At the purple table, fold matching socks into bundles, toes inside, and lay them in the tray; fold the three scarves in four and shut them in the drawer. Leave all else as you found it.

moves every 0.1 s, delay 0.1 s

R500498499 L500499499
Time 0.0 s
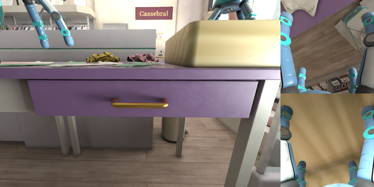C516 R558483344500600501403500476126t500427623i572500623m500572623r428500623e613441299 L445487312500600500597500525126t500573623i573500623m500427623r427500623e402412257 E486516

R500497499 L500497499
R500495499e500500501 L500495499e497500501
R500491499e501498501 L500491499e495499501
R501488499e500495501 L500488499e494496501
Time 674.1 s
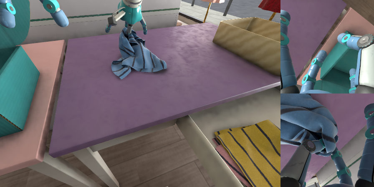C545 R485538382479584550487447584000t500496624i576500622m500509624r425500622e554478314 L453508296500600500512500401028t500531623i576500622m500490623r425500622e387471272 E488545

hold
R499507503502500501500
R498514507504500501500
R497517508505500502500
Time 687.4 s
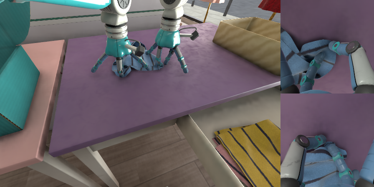C545 R521560359499600500427500432008t500489623i596500608m500510622r408500612e573483314 L482561343500600500508500400013t500512623i596500609m500486623r404500609e448487282 E488545

Rt500504500m500498501 Lt500496501m500504501
Rt500504500m500498501 L500502499m500504501
Rt500504500m500498501 Lt500496501m500504501
Rt500504500m500498501 Lt500495500m500505500
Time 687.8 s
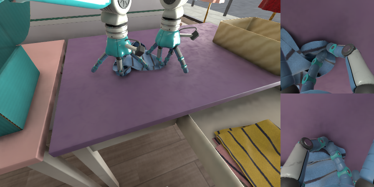C545 R522560359500600500427500432000t500493623i596500608m500505622r408500612e573483314 L482561343500600500508500400004t500507623i596500609m500490623r404500609e448487282 E488545

Rt500505500m500498501 Lt500495500m500506500
Rt500505500m500497503 Lt500495500m500506501
Rt500506499m500496503 Lt500496499m500504499
Rt500506499m500495502 Lt500488493i498500502m500517489r502500502
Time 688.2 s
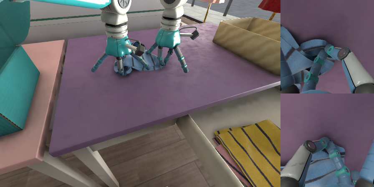C545 R522560359500600501427500432000t500495625i596500608m500503624r408500612e573482315 L482560343500600501508501400000t500503624i596500609m500495624r404500609e448487282 E488545

Rt500512493i499500501m500489494r497500497 Lt500478484i495500504m500529476r505500504
Rt500523485i495500504m500475483r499500499 Lt500474479m500535468
Rt500532476m500463469r502500501 Li495500504m500535469r505500504
Ri495500504m500463469r504500503 Lt500475480i495500504r505500504
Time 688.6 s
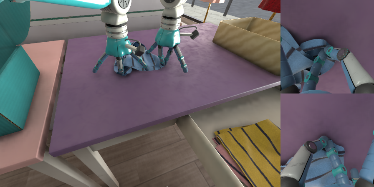C545 R521560359500600500427500432000t500493626i594500610m500500625r409500613e574482315 L482560343500600501508501400000t500502623i592500612m500495624r408500612e448487282 E488545

Ri495500504r504500503 Li495500504r505500504
Ri495500504m500463468r502500502 Li494500504r506500504
Ri494500504 Li494500504r506500504
Ri494500504r501500500 Li494500504r506500504
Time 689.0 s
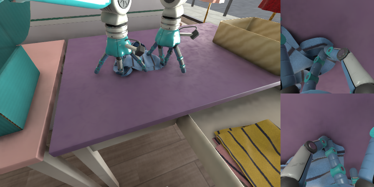C545 R521560359499600500427500432000t500493626i588500615m500500625r415500617e574482315 L482560343500600501508501400000t500502623i586500616m500495624r414500616e448487282 E488545

Ri494500504 Li494500503r506500503
Rt500532476i494500503r502500501
Ri494500503r505500503 Li497500502r503500502
Rr506500503 Li496500502r504500502
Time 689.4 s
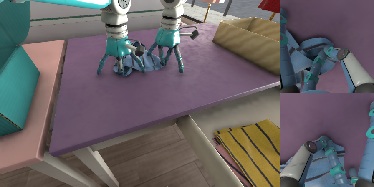C545 R521560359499600500427500432000t500493626i581500619m500500625r416500618e574482315 L482560343500600501508501400000t500502623i579500620m500495624r421500620e448487282 E488545

Ri495500502r504500502
Rr503500501 Li499500500r501500500
Rr503500501 Li499500500r501500500
Rr503500501 Li499500500r501500500
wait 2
Rr501500501
